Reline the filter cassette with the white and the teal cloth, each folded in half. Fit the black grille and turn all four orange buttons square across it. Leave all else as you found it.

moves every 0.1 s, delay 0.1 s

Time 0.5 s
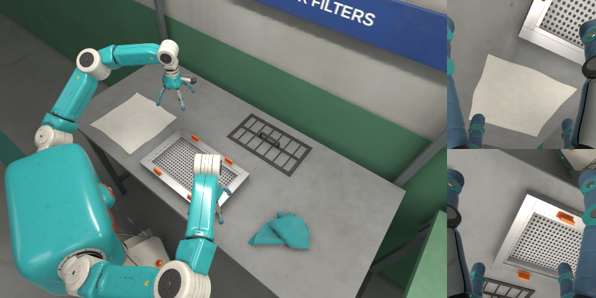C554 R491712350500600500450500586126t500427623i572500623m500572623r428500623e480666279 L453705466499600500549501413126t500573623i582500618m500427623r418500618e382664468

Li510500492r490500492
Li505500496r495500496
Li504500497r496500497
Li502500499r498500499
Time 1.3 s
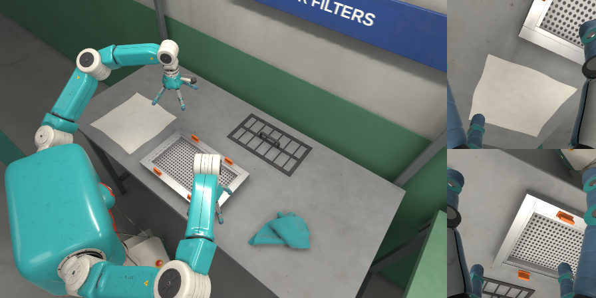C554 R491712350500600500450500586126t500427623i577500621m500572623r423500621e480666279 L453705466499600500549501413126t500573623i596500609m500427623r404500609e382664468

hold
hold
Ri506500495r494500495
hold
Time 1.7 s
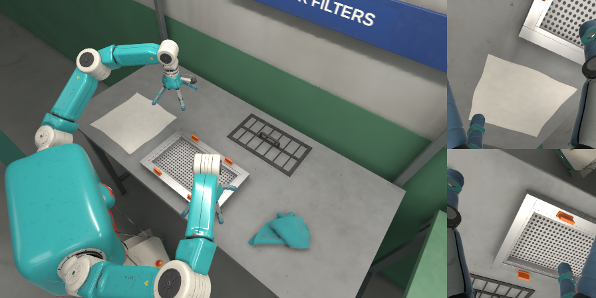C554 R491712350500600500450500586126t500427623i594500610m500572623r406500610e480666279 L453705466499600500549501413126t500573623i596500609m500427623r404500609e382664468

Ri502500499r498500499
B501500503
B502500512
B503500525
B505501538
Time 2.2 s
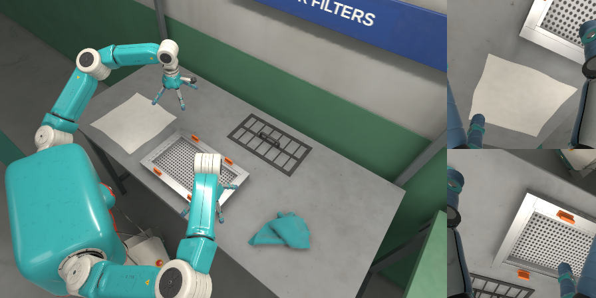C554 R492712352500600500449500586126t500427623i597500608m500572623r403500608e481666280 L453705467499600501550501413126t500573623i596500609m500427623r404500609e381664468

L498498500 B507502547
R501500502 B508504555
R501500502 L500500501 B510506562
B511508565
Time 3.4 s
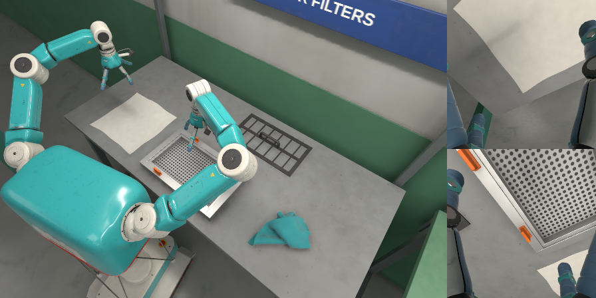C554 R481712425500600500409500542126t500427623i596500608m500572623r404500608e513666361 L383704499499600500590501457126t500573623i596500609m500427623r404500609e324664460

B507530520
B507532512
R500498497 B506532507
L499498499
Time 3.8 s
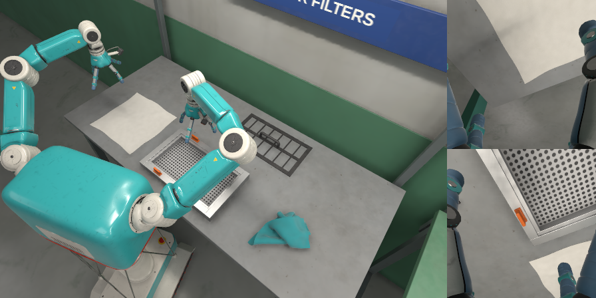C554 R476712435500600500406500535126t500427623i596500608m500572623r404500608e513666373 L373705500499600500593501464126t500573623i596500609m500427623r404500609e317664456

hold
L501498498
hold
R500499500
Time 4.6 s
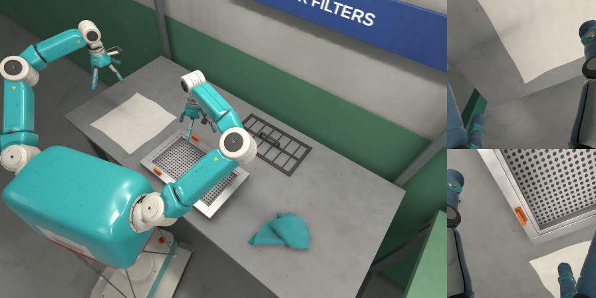C554 R476712435500600500406500535126t500427623i596500608m500572623r404500608e513666373 L374705500499600500593501464126t500573623i596500609m500427623r404500609e317664456

R483507508500490500500t500512500m500488500 L498509501500490500500t500488500m500512500
R475509510500487500500t500512500m500489500 L494511501500487500500t500488500m500511500
R477510512501487500500t500509499m500490499 L499514503500487500500t500491500m500511500
R479512512500486500500t500506500m500490500 L501515504500486500500t500494500m500511500
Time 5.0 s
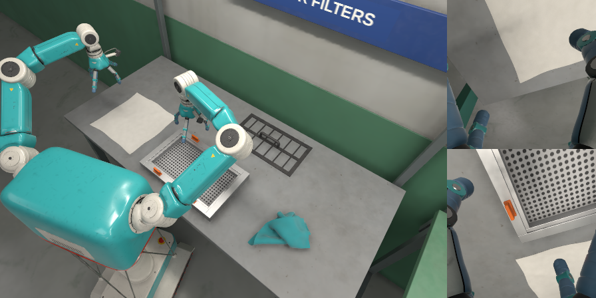C554 R469714438500600500403500523110t500438623i596500608m500562624r404500608e511666378 L372708500499600500597501476111t500562623i596500609m500438624r404500609e315665456

R475510511500485500500t500505500m500489500 L496513501500485500500t500495500m500511500
R472510513501485500500t500505500m500488500 L493513501500485500500t500495500m500511500
R473511515501485500500t500506500m500489500 L494514502500485500500t500494500m500511500
R475512515500485500500t500508500m500489500 L496514502500485500500t500493500m500511500
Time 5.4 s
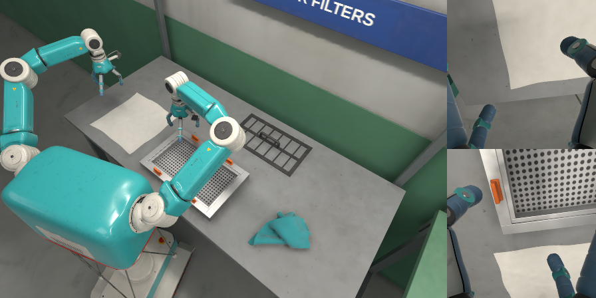C554 R460720443500600500400500502091t500446623i596500608m500549623r404500608e505669387 L372715502499600500600501497091t500554624i596500609m500450623r404500609e315667458

R474511513500486500500t500508500m500488500 L495514502500485500500t500492500m500511500
R474510512500486500500t500508500m500488500 L496514502501485500500t500492500m500512500
R475511513500485500500t500507500m500488500 L496514502501485500500t500492500m500512500
R475511513500485500500t500511500m500494500 L497514502500485499500t500491500m500506500
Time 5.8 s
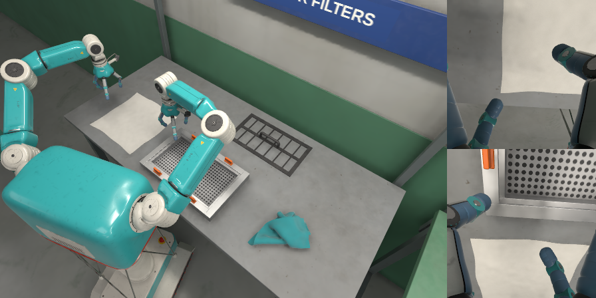C554 R449725450500600500402500480068t500455623i596500608m500536624r404500608e498672396 L370722504499600500598501520069t500545624i596500609m500463624r404500609e313669459

R475511513501486500500t500512500m500494500 L496514502500485499500t500488500m500506500
R475511513501486500500t500512500 L496513501500485500500t500487500
R475511512500485500500t500504499m500492498 L497513501500486500500t500496499m500508498e500501501
R475510513500485500500t500513495i498500502m500479491r502500502 L497514502500486500500t500487495i498500502m500522491r502500502
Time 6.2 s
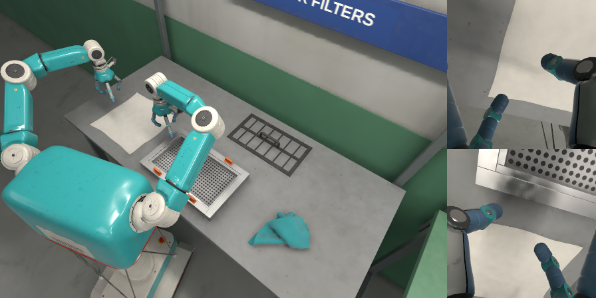C554 R438731456500600500409500459046t500468623i596500608m500528624r404500608e489676404 L369728505500600500591500542047t500532624i596500609m500471624r404500609e312671459

R475510513501485500500t500503499i499500500m500496499r501500500 L497513502500485500500t500497500i500500499m500500499r500500499
R474511513501485500500t500510497i498500502m500490496r502500502 L496514502500485500500m500494502
R475511513500486500500t500497502i501500499m500511504r499500499 L496514502500486500500
R475512512500486500500t500497502i503500497r497500497 L496515502500486500500i502500498r498500498
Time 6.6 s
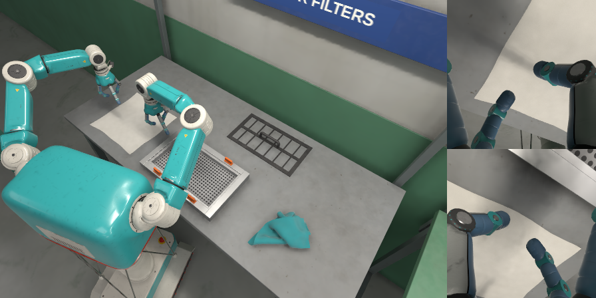C554 R426737463500600500423500437024t500478620i594500611m500516619r406500611e475682412 L367736506500600500578500563037t500526623i594500611m500476622r406500611e311673460

R477513511501487500500i503500497r497500497 L497515502500486500500i502500498r498500498
R482515509501489500500 L498517501500489500500i502500498r498500498
R487518506500492500500i503500497r497500497 L498520501500492500500
R492519503500496500500 L498520500501496500500i502500498r498500498
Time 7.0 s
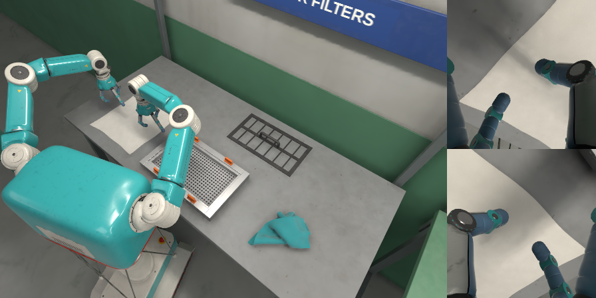C554 R417743467500600500434500425039t500474623i594500610m500526623r406500610e468686415 L366743507500600500566500575040t500527623i593500612m500474623r407500612e311675461

R496518502500498500500 L499518500501498500500i502500498r498500498
R499516500 L500516499i502500498r498500498
R500517499 L500516499i502500498r498500498
R500515499 L499515499
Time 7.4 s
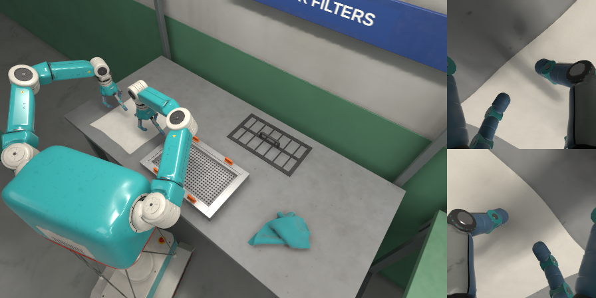C554 R415751468500600500438500422039t500474623i594500610m500526623r406500610e465691417 L366751508500600500563500578040t500527623i591500613m500473623r409500613e311679462

R500513499 L499513500
R500507499 L500507499i504500497r496500497
L500501499
hold
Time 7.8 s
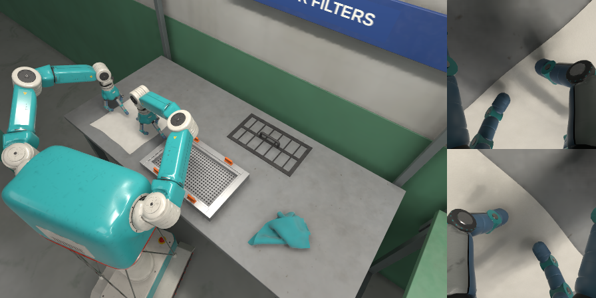C554 R415757468500600500438500422039t500474623i594500610m500526623r406500610e466694417 L366758508500600500563500578040t500527623i590500614m500473623r410500614e312682463

Li503500497r497500497
Li503500497r497500497
Li503500497r497500497
R499498499 L499497499
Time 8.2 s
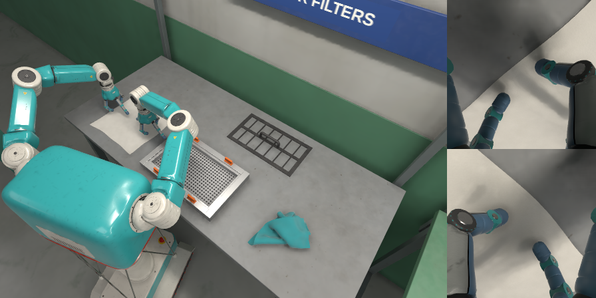C554 R415757468500600500438500422039t500474623i594500610m500526623r406500610e466694417 L366757508500600500563500578040t500527623i593500612m500473623r407500612e312682463

R499497499
hold
hold
hold
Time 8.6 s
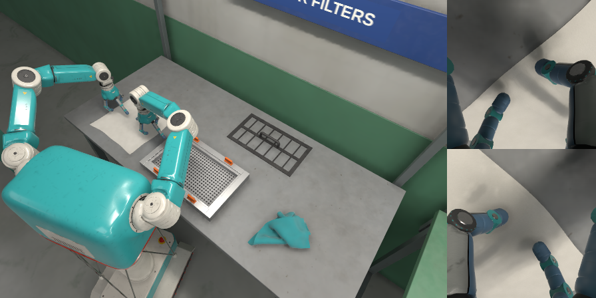C554 R415757468500600500438500422039t500474623i594500610m500526623r406500610e466694417 L366757508500600500563500578040t500527623i593500611m500473623r407500611e311681463

R500500499 L502500497
R500502499 L504502496
L503501497
hold
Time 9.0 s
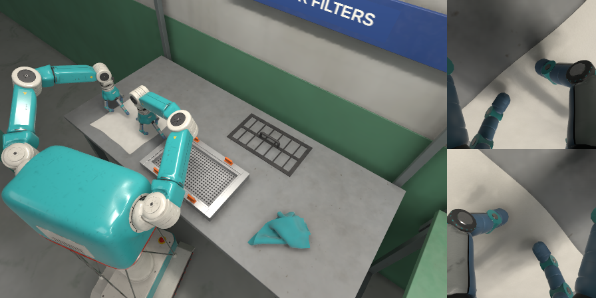C554 R415757468500600500437500422039t500474623i594500610m500526623r406500610e466694417 L367758507500600500563500578040t500527623i593500611m500473623r407500611e312682463

hold
R499499498 L500499499
R500501499 L500501499
R500504499 L500504499
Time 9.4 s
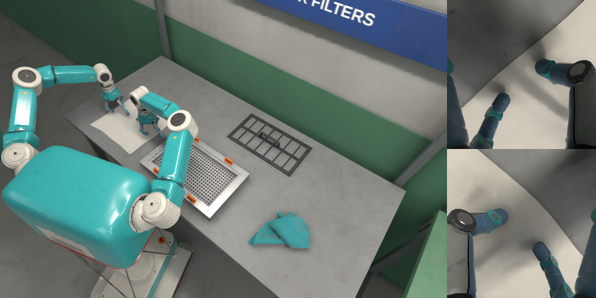C554 R415758468500600500438500422039t500474623i594500610m500526623r406500610e466694417 L367758507500600500563500578040t500527623i593500611m500473623r407500611e312682463

R500505499 L500505499
R500505499 L500505499
R500505499 L499506499
R500507500
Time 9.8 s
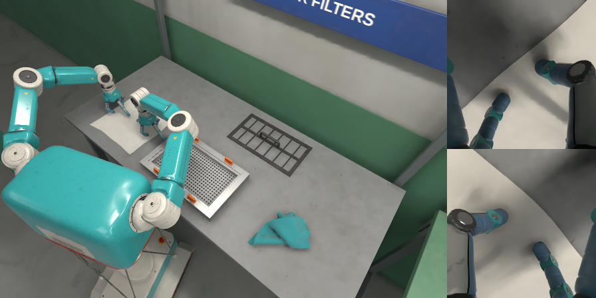C554 R415760468500600500438500422039t500474623i594500610m500526623r406500610e466695417 L367760507500600501563499578039t500527623i593500611m500474623r407500611e312682464

R500507500
Rt500499501m500502501 L499506500
R500506500i502500498m500501501r498500498 Lm500498501
R500505500t500503499i501500499m500496499r499500499
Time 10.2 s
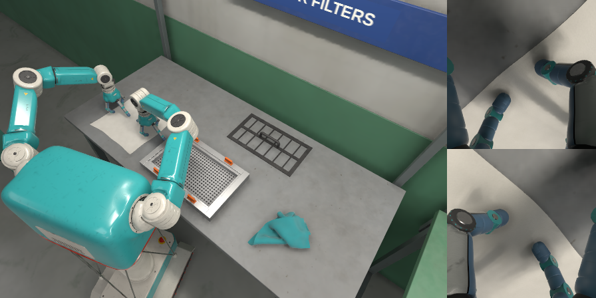C554 R415760468500600500437500422038t500474622i594500610m500525622r406500610e466695417 L367760507500600501563499578039t500526623i593500611m500474622r407500611e312683464

Rt500506498i498500501m500491497r502500501 Lt500501500m500498502
Rt500507498i496500503m500490497r504500503
Ri495500504r505500504 Lm500498502
Rt500500501i497500503m500499501r503500503 L499506499
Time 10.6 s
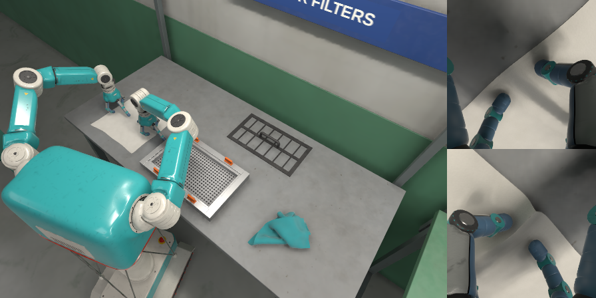C554 R415760468500600500437500422025t500480620i590500614m500518620r410500614e466696417 L367760507500600501563499578039t500526623i593500611m500474622r407500611e312683464

Rt500498502m500502502 Lm500497502
Ri501500499m500503502r499500499
Rt500497503m500504503 Lm500497503
Rt500496503m500505503 Lm500496503
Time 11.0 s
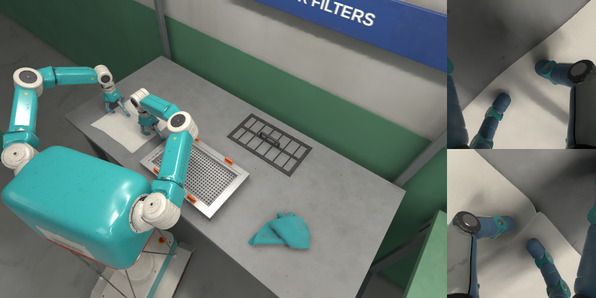C554 R415760468500600500437500422021t500482620i587500616m500516620r413500616e466696417 L367760507500600501563499578039t500527623i593500611m500474622r407500611e312683464

R500504499i502500499r498500499 Lt500501501
R500505500t500497502i503500498m500504502r497500498
R500506500i503500498r497500498 Lm500495503
Ri504500496r496500496
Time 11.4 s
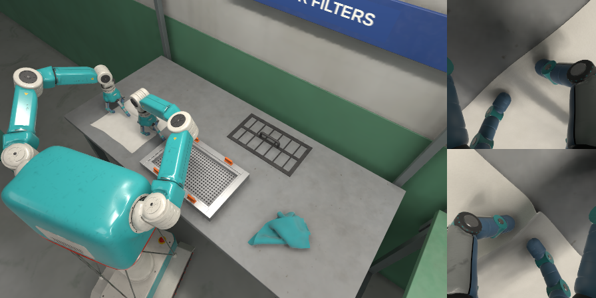C554 R415760468500600500437500422022t500482621i590500614m500517621r410500614e466696417 L367760506500600501563500578039t500527623i593500611m500475623r407500611e312683464

hold
Rt500496502i503500497r497500497 Lm500494502
Ri504500497r496500497
Rm500504502
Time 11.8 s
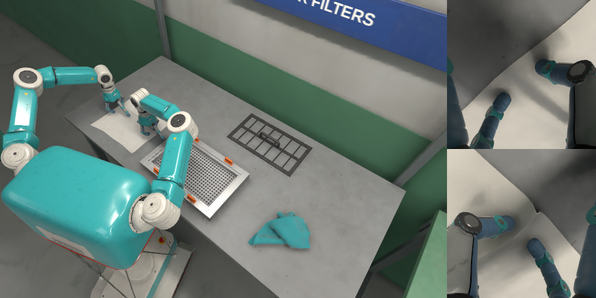C554 R415760468500600500437501422022t500482621i590500613m500517621r409500613e466696417 L367760506500600501563500578039t500527623i593500611m500475623r407500611e312683464

Rt500498502m500502502 Lt500496500m500501502
Rt500503500i502500498m500495499r498500498 Lt500495500m500504501
R500505500t500508497i498500501m500487494r502500501 Lt500495500
Rt500512494i496500503m500481490r504500503 Lt500495500m500504500
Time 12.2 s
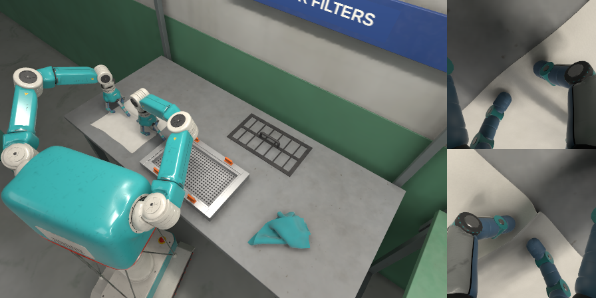C554 R415760468500600501437501422020t500483621i594500611m500516621r406500611e466696417 L367760506500600501563499578034t500524623i593500611m500477623r407500611e312683464

Rt500509496i495500504r505500504 L498506500t500496500m500504501
R499503499i497500502m500491496r503500502 Lt500496500
R499504499t500505499i498500501r502500501 Lt500497501m500503501
Rt500506499m500491496 Lt500497501m500503501
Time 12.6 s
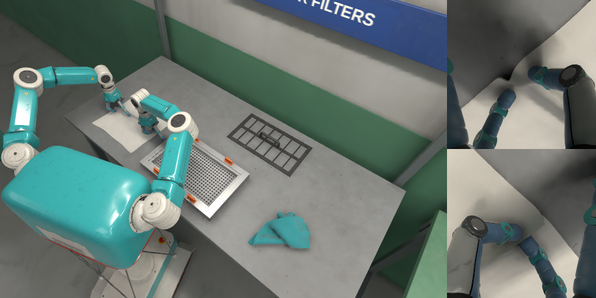C554 R415761468500600500437500422001t500491617i587500616m500506616r413500616e466696417 L367760507500600501563499578021t500517622i593500611m500483622r407500611e312683464

R500505500t500506498i497500502m500490495r503500502 Lt500497501m500503501
Rt500508498i495500503m500489495r505500503 Lt500496501m500503501
Rt500508497m500487494 L498507499t500496501m500503501
Rt500508497m500486493r503500502 Lt500496501m500503501
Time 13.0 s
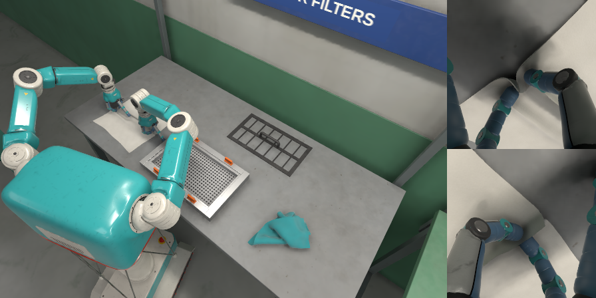C554 R415761468500600500438500422000t500493618i583500618m500506617r416500618e465696417 L367760507501600501563499578011t500512623i593500611m500487622r407500611e312683464

Rt500509496i498500501m500484491r503500501 Lt500496501m500503501
R501507500i498500501r502500501 Lt500496501m500503501
Ri498500501 Lt500501501m500503501
R501506500i498500501r503500502 Lt500498499m500503499
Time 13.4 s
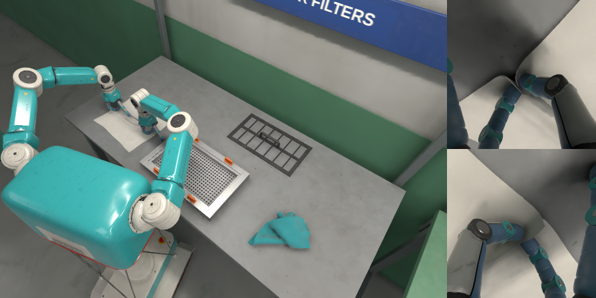C554 R415761468500600501438500422000t500494619i580500620m500507619r419500620e465696417 L367760506501600501563499578001t500506623i594500611m500491623r406500611e312683464

Rr503500501 L498507500t500490495i501500499m500513493r499500499
Ri498500501r502500501 Lt500484490i498500502m500520486r502500502
Lt500483489i495500504m500523484r504500504
Rr503500501 Li495500504r505500504
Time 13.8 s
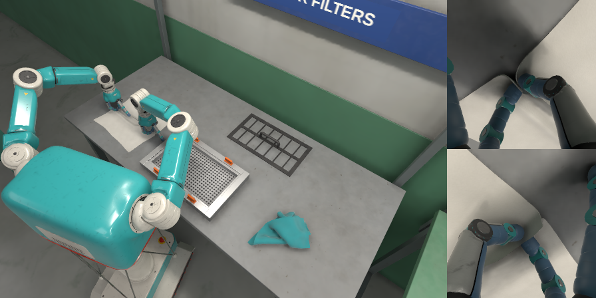C554 R415761468500600500438500422000t500494619i579500621m500507619r420500620e466696417 L367760506501600501563499578000t500505623i592500612m500492623r408500612e312683464

Li495500504r505500504
Li496500503r505500503
Rr504500502 Lr503500502
Li498500501r502500501
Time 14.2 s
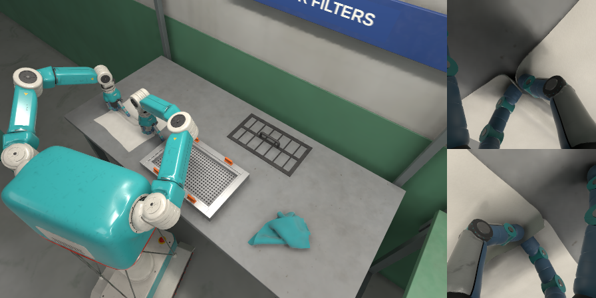C554 R415761468500600500438500422000t500494619i579500621m500507619r421500620e466696417 L367760506501600501563499578000t500505623i587500616m500492622r413500616e312683464

Lr504500502
hold
Li497500502r504500502
Li496500502r505500502
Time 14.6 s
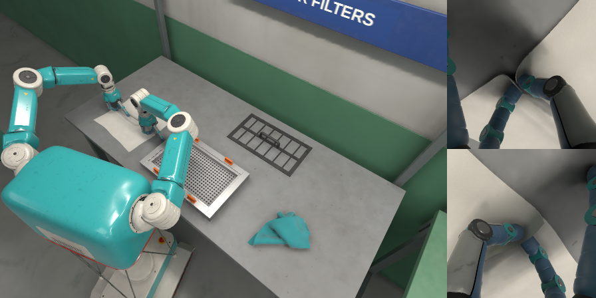C554 R415761468500600501438500422000t500493619i579500621m500507619r422500621e466696417 L367760506501600501563499578000t500505623i585500617m500492622r418500619e312683464

R501506499t500509495
Lr504500502
Li497500502r503500501
Li496500502r502500501
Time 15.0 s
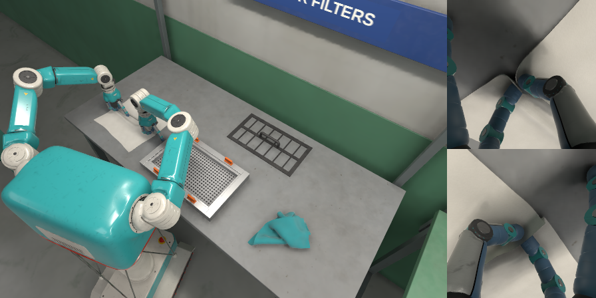C554 R415761468500600501438500422000t500494619i579500621m500507619r422500621e466696417 L367760506501600501563499578000t500505623i580500620m500492622r423500621e312683464

Li497500501
Li499500500
Li499500500
Li498500501
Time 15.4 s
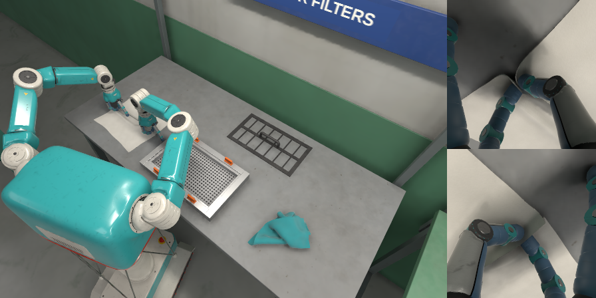C554 R415761468500600501438500422000t500494619i578500621m500507619r422500621e466696417 L367760506501600501563499578000t500505623i577500621m500492622r424500622e312683464

hold
hold
hold
hold
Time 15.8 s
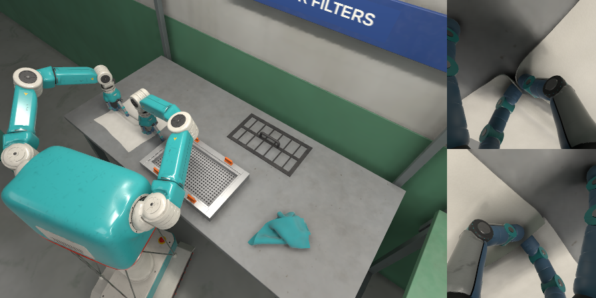C554 R415761468500600500438500422000t500494619i578500621m500507619r422500621e466696417 L367760506501600501563499578000t500505623i575500622m500492622r425500622e312683464

hold
hold
hold
hold
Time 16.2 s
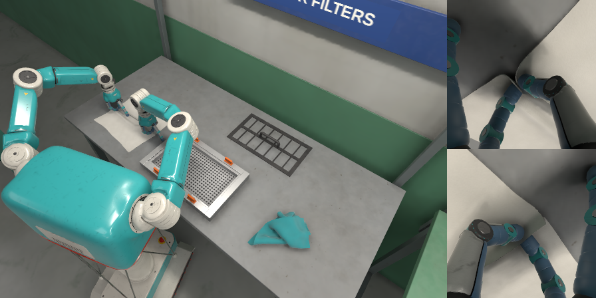C554 R415761468500600500438500422000t500494619i578500621m500507619r422500621e466696417 L367760506501600501563499578000t500505623i575500622m500492622r425500622e312683464

hold
hold
hold
hold
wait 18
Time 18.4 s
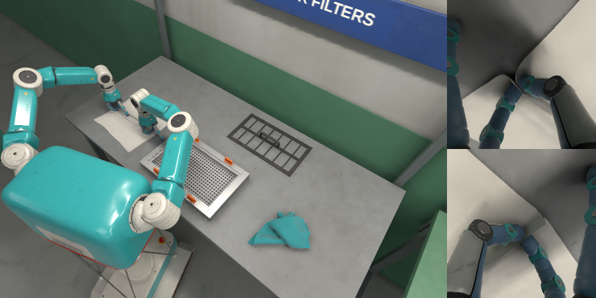C554 R415761468500600500438500422000t500494619i578500621m500507619r422500621e466696417 L367760506501600501563499578000t500505623i575500622m500492622r425500622e312683464

hold
hold
hold
hold
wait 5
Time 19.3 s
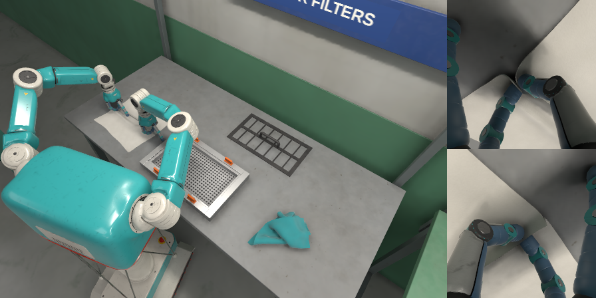C554 R415761468500600500438500422000t500494619i578500621m500507619r422500621e466696417 L367760506501600501563499578000t500505623i575500622m500492622r425500622e312683464

R500502500 L498503500
R500495500e499494499 L498496500e496503501
R500486500e499486498 L498486500e493500501
R500475499501500500500i499500500e499479497 L498475499e493493500
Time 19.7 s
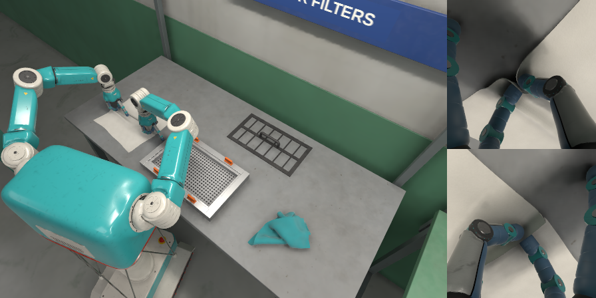C554 R415759468500600500438500422000t500494619i578500621m500506619r423500621e466695417 L367759507500600500563500578000t500505623i575500622m500493622r425500622e311683464

R500474498m500484489e499479498 L499474498e496489500
R500477499i499500500e498480498 L500477499e498488500
R500479500i498500501e497480498 L500479500e499487500
R500478499e497479498 L500478499e499487500
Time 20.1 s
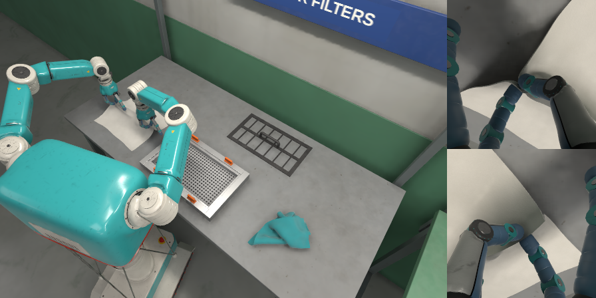C554 R415749468500600501438500422000t500494619i577500621m500506620r424500622e465686416 L367748507500600500562500578000t500505623i575500622m500493622r425500622e309679464

R500479499e497480499 L500479498e499488500
R500480499e497481499 L500480499e499489500
R500484499e498485499 L499484500e499493501
R499489499e498489500 L499490499e498498501
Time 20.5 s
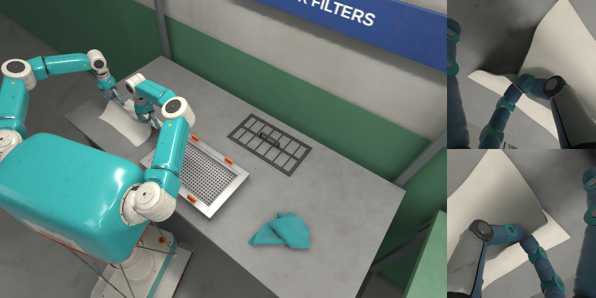C554 R415740468500600500438500422000t500494619i575500622m500506619r424500622e464677415 L367739507500600500563500578000t500505623i575500622m500493622r425500622e309673464

R499496499 Le498503501
hold
hold
L500497500500500500500
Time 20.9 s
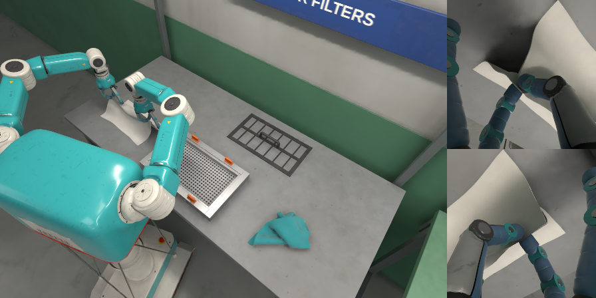C554 R415739468500600500438500422000t500494620i575500622m500506619r424500622e464674415 L367738507500600500562500578000t500505623i575500622m500493622r425500622e308673464

L500497499
Rt500510494 L500498499
hold
hold
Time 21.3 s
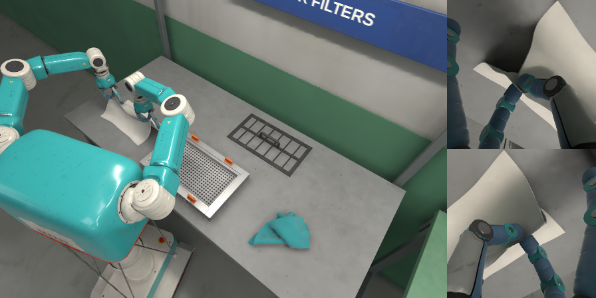C554 R415739468500600501438500422000t500494620i575500622m500506619r424500622e464674415 L367738507500600500562500578000t500505623i575500622m500493622r425500622e308673464

hold
hold
hold
R502486498m500484489 L502487497
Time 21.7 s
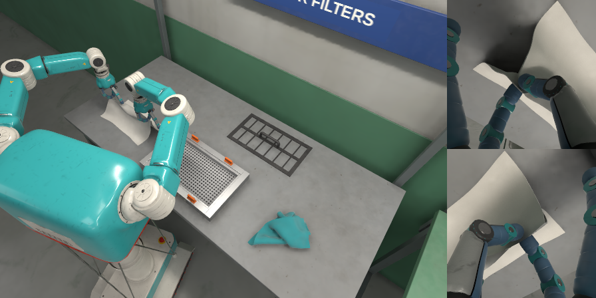C554 R415739468500600501438500422000t500494620i575500622m500506619r424500622e464674415 L367738507500600500562500578000t500505623i575500622m500493622r425500622e308673464

R504473496 L504473495
R506460493 L507460493
R508452492 L508453492
R509448492499500500500 L508450492
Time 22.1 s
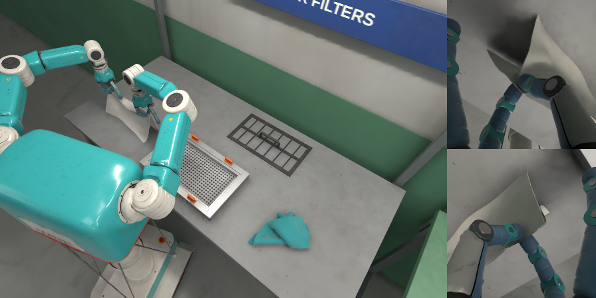C554 R417726466500600501438501422000t500494620i575500622m500506619r424500622e467668414 L369726505500600500562500578000t500505623i575500622m500493622r425500622e308669463

R508451492 L508451493
R506460493 L507460494
R504471495 L505472495
R502485497 L502485497
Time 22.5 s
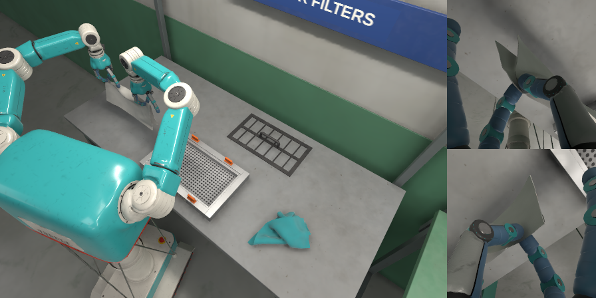C554 R420708464500600500438500422000t500494620i575500622m500506619r424500622e470657411 L372708502500600500562500578000t500505623i575500622m500493622r425500622e311660462

R500494499
hold
hold
hold
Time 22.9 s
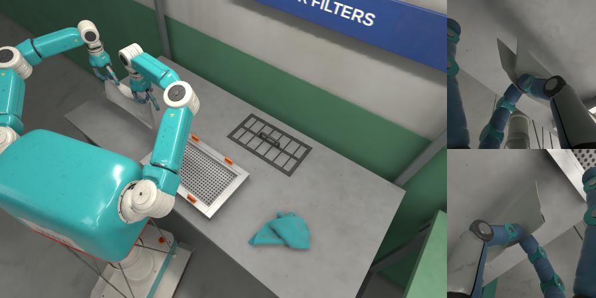C554 R421706463500600500438500422000t500494620i575500622m500506619r424500622e470655410 L373705502500600500562500578000t500505623i575500622m500493622r425500622e312659461

hold
hold
L500499499
R500499499
